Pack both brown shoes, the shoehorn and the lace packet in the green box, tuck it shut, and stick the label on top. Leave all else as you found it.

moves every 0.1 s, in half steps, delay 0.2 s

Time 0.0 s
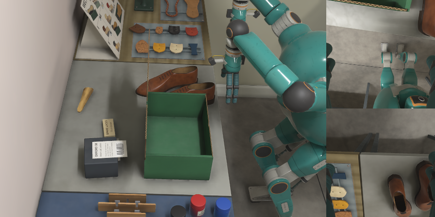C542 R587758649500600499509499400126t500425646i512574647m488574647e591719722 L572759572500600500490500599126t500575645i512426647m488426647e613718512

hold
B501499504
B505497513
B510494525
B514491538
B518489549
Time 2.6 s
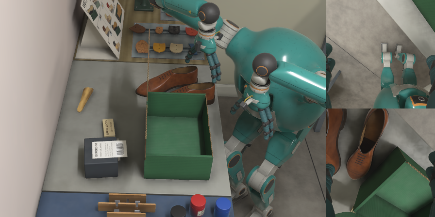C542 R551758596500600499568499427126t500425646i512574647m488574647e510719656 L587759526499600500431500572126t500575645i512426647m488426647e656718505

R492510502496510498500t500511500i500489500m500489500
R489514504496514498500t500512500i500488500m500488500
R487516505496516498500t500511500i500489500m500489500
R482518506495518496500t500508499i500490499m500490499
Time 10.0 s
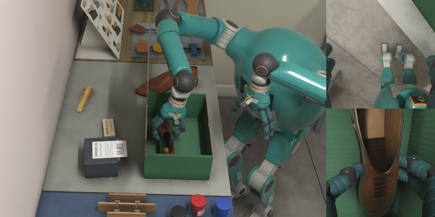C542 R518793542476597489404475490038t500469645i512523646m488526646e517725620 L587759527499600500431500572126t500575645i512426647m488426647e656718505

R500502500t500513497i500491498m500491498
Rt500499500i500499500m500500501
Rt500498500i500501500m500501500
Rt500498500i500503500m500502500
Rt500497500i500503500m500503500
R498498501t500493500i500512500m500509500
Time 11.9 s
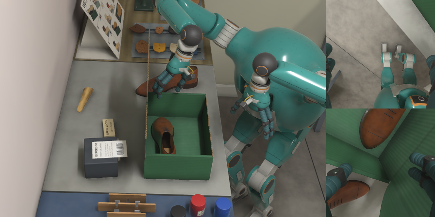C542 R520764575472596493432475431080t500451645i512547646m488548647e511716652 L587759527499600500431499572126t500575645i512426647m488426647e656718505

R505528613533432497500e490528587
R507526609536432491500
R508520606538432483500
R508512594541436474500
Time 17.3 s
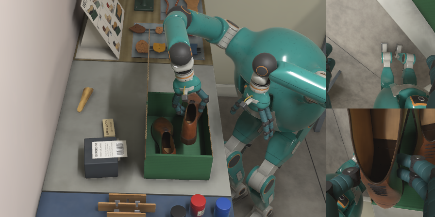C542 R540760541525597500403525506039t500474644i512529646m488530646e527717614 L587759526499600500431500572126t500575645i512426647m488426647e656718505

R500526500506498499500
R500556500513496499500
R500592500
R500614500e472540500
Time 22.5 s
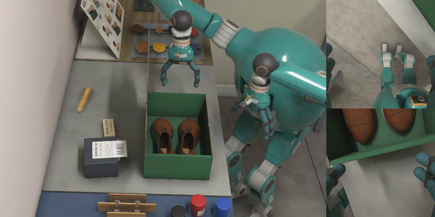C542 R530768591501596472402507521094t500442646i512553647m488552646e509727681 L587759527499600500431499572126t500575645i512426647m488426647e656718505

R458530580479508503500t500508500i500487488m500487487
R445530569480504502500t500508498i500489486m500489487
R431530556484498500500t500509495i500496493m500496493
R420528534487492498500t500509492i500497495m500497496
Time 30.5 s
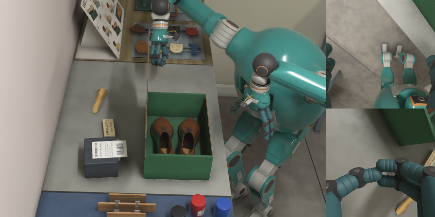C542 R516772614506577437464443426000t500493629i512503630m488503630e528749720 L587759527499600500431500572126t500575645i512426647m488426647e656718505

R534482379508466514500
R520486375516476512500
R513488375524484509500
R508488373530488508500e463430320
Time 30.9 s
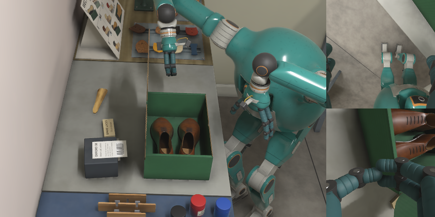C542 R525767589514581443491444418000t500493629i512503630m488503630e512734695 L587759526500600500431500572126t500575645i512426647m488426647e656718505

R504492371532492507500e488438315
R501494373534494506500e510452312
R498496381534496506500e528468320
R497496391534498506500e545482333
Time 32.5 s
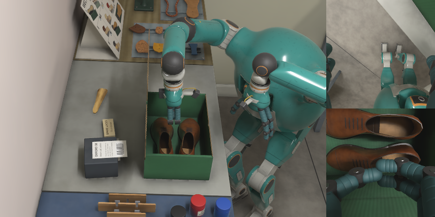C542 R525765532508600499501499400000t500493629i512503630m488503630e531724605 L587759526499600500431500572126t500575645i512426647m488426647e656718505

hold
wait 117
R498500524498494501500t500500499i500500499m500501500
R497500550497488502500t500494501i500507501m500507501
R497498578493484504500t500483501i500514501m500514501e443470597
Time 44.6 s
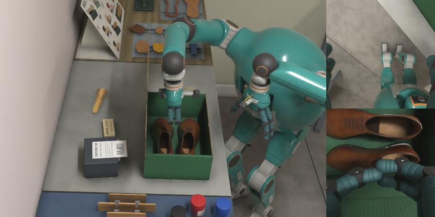C542 R525765533508600499501498400000t500493629i512503630m488503630e530723605 L587759526499600500431499572126t500575645i512426647m488426647e656718505

R498500596491478505500t500481501i500525501m500525501e442470616
R496500609491474505500t500480501i500521500m500521500e446482623
R493500617491472505500t500487501i500517500m500517500e452494629
R490502623492470507500e461504633
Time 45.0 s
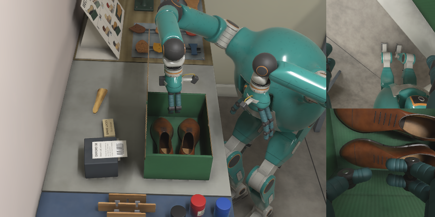C542 R523765554504600493518492402031t500475630i512522631m488523631e516717632 L587759527499600500431499572126t500575645i512426647m488426647e656718505

R489504624494468506500e465524628
R484504625495468507500e472538627
R480504622493468508500e486538628
R476506622493464508500t500501499e501538631
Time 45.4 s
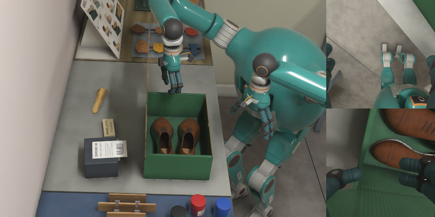C542 R520765581500599486541487410047t500467631i512531631m488531631e508721661 L587759527499600500431499572126t500575645i512426647m488426647e656718505

R470508621496462509500e513542626
R457512615496462509500e523546620
R442516607496460509500
R422524584498458508500
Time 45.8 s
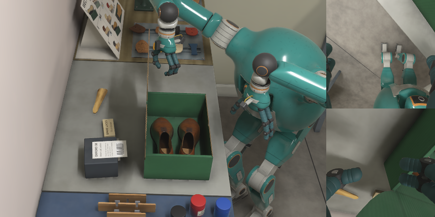C542 R513767607497598481565487425046t500468630i512531631m488531631e510731690 L587759526499600500431499572126t500575645i512426647m488426647e656718505

R401530557501456506500
R386536526504456507500
R382540503507458508500
R388542477510464506500
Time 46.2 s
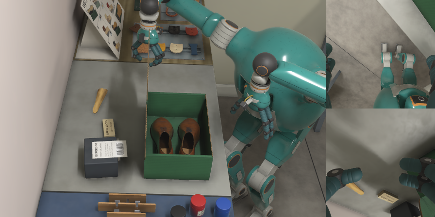C542 R492773620498598479586491450046t500468630i512531631m488531631e514738701 L587759527499600500431499572126t500575645i512426647m488426647e656718505

R392540453512468505500e459488413
R397540437514470504500e458488391
R404540430515474505500e463494380
R421540439512480505500
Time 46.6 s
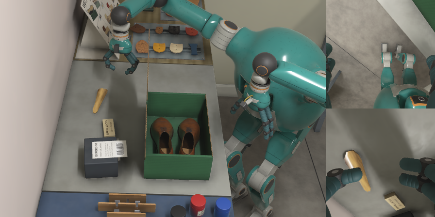C542 R468782612500599487596496473046t500468630i512531631m488531631e506736683 L587759527499600500431500572126t500575645i512426647m488426647e656718505

R442540455509486504500
R468528472504492502500
R488512486501496502500
hold
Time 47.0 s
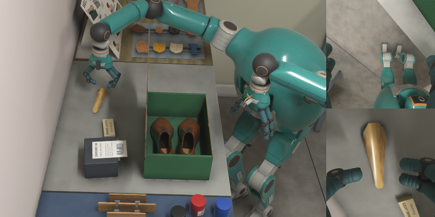C542 R455790603500600494599499484046t500468630i512531631m488531631e501738665 L587759526499600500431500572126t500575645i512426647m488426647e656718505

hold
R499526498
R499552498
R500556500
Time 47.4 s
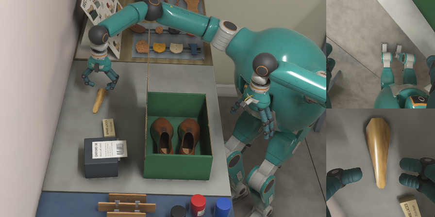C542 R455791602499600494599500484046t500468630i512531631m488531631e501738664 L587759527499600500431500572126t500575645i512426647m488426647e656718505

R500546500
R500536500
R501526497
R502514499
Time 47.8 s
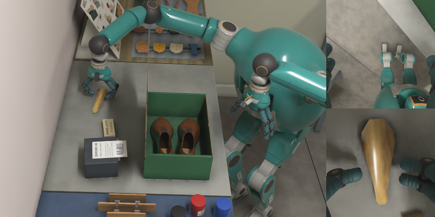C542 R454803602499600494599500484046t500468630i512531631m488531631e500743665 L587759526499600500431500572126t500575645i512426647m488426647e656718505

R500504500
hold
hold
Rt500502500i500495500m500495500
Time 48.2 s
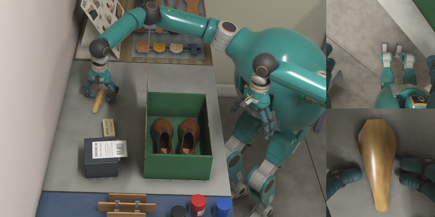C542 R454805602499600494599500484046t500468630i512531631m488531631e500744665 L587759526499600500431500572126t500575645i512426647m488426647e656718505

Rt500503500
Rt500506500i500495500m500495500
Rt500506500i500495500m500494500
Ri500495500m500495500
Rt500503500i500495500m500494500
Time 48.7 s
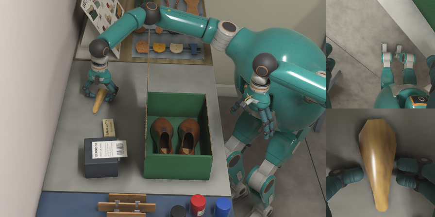C542 R454805602499600494599500484039t500471630i512527631m488527631e500744665 L587759526499600500431500572126t500575645i512426647m488426647e656718505

Rt500502500i500495500m500494500
Rt500498500i500500499m500494500
Rt500497499m500494499
Rt500501499i500498499m500499499
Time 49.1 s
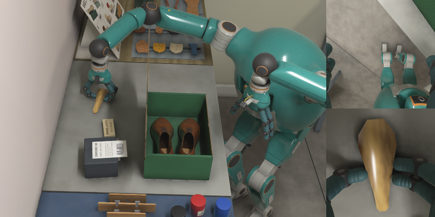C542 R454805602499600494599500484029t500475630i512522631m488520631e500743665 L587759526499600500431500572126t500575645i512426647m488426647e656718505

Rt500505498i500496499m500499499
Rt500508497i500494498m500499498
R500498500i500496499
R500492500t500506498i500495498m500496498e502492499
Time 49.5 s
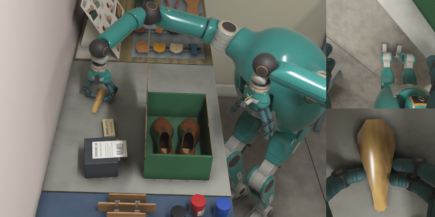C542 R454805602499600494599500484029t500474630i512521630m488518631e500743665 L587759526499600500431500572126t500575645i512426647m488426647e656718505

R500482500i500494499e503486498
R499472498m500495499
R499466498t500503500i500494498m500496499
R510462506500504500500t500503500i500493497m500497500
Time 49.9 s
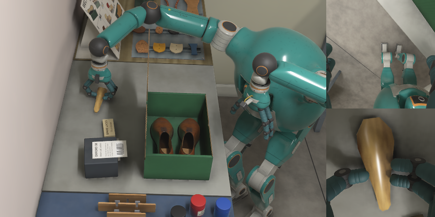C542 R454803602499600494599500484024t500478628i512520630m488517630e500742665 L587759527499600500431500572126t500575645i512426647m488426647e656718505

R522464515498508501500t500504500
R537478525497512499500i500492497m500498500
R544494525497514499500m500498500
R530502515t500504499i500491496
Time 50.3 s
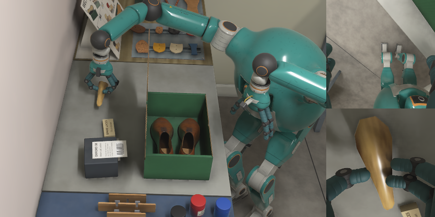C542 R458795604499600493598500480021t500479629i512520631m488513629e502739671 L587759526499600500431499572126t500575645i512426647m488426647e656718505

R510502506
hold
hold
R524496509497508499500
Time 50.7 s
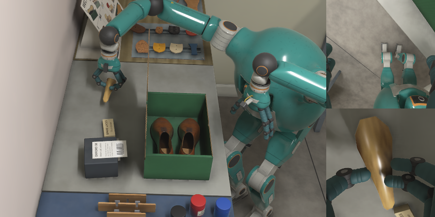C542 R463795607498600492597500475020t500479629i512520632m488511629e503739675 L587759526499600500431499572126t500575645i512426647m488426647e656718505

R553492520495518499500
R582484531493526500500t500505499i500490495m500499500
R604480537492532498500
R614474534492536498500
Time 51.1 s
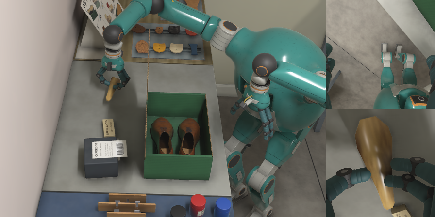C542 R468794609498600491595499469020t500479629i512520632m488511629e504738681 L587759526499600500431499572126t500575645i512426647m488426647e656718505

R618472529494538497500
R619468519495538499500
R619462506497540499500
R617452486500544500500
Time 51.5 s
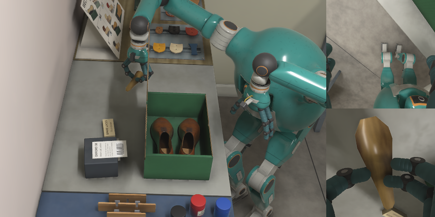C542 R496788617495599485582495443019t500479630i512520632m488511629e513739700 L587759527499600500431499572126t500575645i512426647m488426647e656718505

R607446466503544501500e482458445
R590446436504544500500e474440402
R573450410504544500500e477430368
R552462389505542497500e486436356
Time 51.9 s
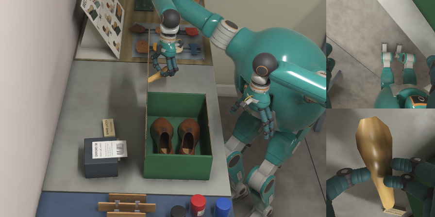C542 R520777613489599487559496419019t500479630i512520632m488511629e510731688 L587759527500600500431500572126t500575645i512426647m488426647e656718505

R533470382505538497500e499448355
R520478378503536498500e511462362
R511484376502534496500e519474369
R504488375502530496500e526484377
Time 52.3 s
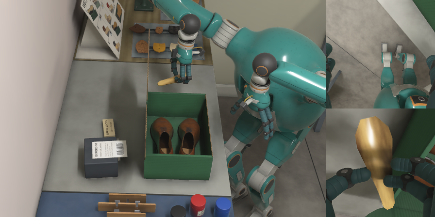C542 R530770592488599494535499406019t500479630i512520632m488511629e509721664 L587759526500600500431500572126t500575645i512426647m488426647e656718505

R498492376502528496500e533492382
R495494376501528497500e543500383
R495496376501528497500e550510383
R495502383502524499500e557518386
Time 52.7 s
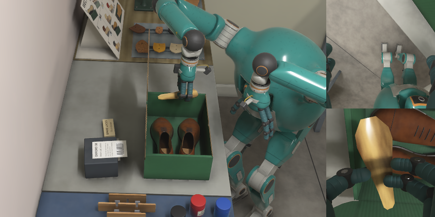C542 R532767561491600501509502400019t500479630i512520632m488511629e518717629 L587759527500600500431500572126t500575645i512426647m488426647e656718505

R495508392502522499500e563526392
R496526417502518499500
R495548452500510500500
R495560480498504501500
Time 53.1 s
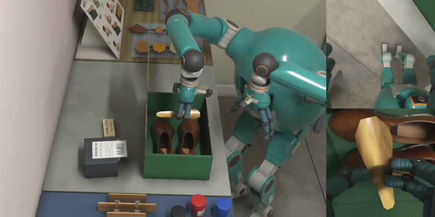C542 R532767539493600504492504400019t500479630i512520632m488511629e528720610 L587759526499600500431500572126t500575645i512426647m488426647e656718505

R496562498
R498552504
R499538503
R500520500e498500501
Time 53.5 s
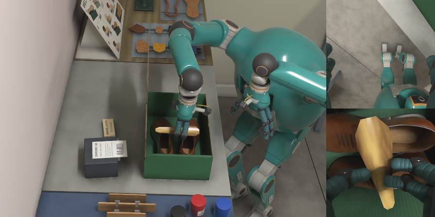C542 R531781533494600505487504401019t500479630i512520632m488511629e528728604 L587759527499600500431500572126t500575645i512426647m488426647e656718505

R500508500e502496499
hold
hold
R498504501t500503500
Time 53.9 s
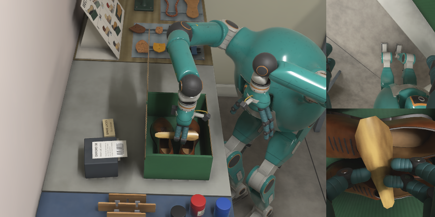C542 R531784533494600504487504401019t500479630i512520632m488511629e528728605 L587759527499600500431499572126t500575645i512426647m488426647e656718505

Rt500501500i500496498
R498502501t500499500i500501500
Rt500498500i500502500m500502500
Rt500497500i500503500m500504500
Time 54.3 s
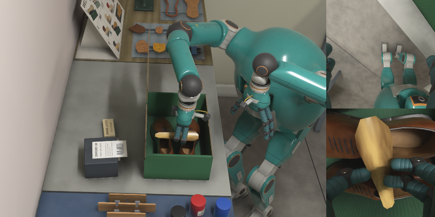C542 R531784533494600504487504401020t500478630i512520631m488511629e528728605 L587759527499600500431500572126t500575645i512426647m488426647e656718505

R500496500t500496500i500504500m500505500
R501468506500496496500t500491500i500509500m500514501
R506438518499490491500t500494499i500506499m500516501
R517436553497476479500t500496500m500513501
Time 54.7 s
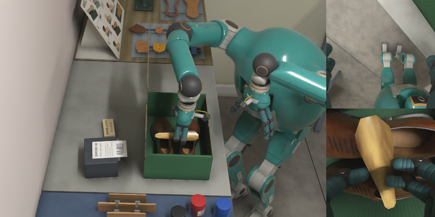C542 R531784533494600505487504401025t500476630i512523632m488513629e528728605 L587759526499600500431500572126t500575645i512426647m488426647e656718505

R527450591494460466500t500499500m500507501e437480592
R521458613489446465500
R516456616483440466500
R509462599481446474500
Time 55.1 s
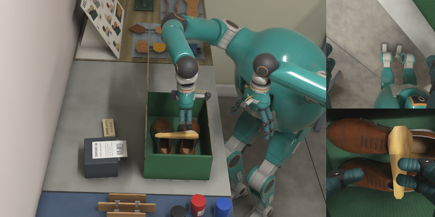C542 R535770547511599502511501401042t500470630i512529631m488528630e516724623 L587759526499600500431499572126t500575645i512426647m488426647e656718505

R504472571483458482500
R501484538492476491500
R500496512
hold
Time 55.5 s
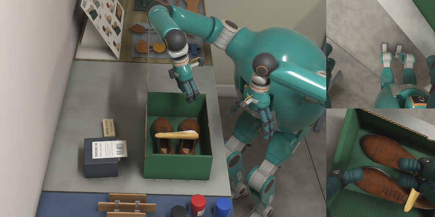C542 R537763566527596495544483412042t500470630i512529631m488528631e508726640 L587759527499600500431499572126t500575645i512426647m488426647e656718505

hold
hold
Rt500495506i500505506m500506506
Rt500482514i500519514m500520514
Rt500468516i500535516m500535516
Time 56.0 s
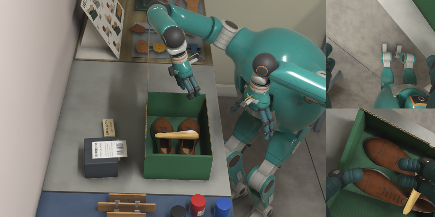C542 R537763566528596496545484412042t500470630i512529631m488529631e508726639 L587759527499600500431500572126t500575645i512426647m488426647e656718505

Rt500462510i500538510m500538510
Rt500475504
Rt500485499
Rt500494499i500504500m500504500
